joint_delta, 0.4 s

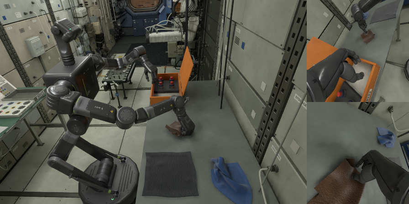R joints 66 4 -61 45 30 -82 74, 633 -94 23, -18 14 -97, 76 -61 -23, 12, tips 15 26 125, 15 63 125, 6 44 74, -9 40 66, -21 39 60. L joints 39 58 -20 122 77 -84 3, 412 252 211, 0 0 -100, -75 66 0, 36, tips 15 -22 124, 24 -72 125, 6 -72 125, -10 -40 66, -21 -39 60. Torso joints 319. Base. Camera 531 -920 797, -8 83 -55, 100 5 -7

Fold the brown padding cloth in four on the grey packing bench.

R499500499499499502500493t500503499i501492500m500500500r500500500l500500500 L501499499499500499500501t500500500i500500500m500500500r500500500l500500500 B500500500
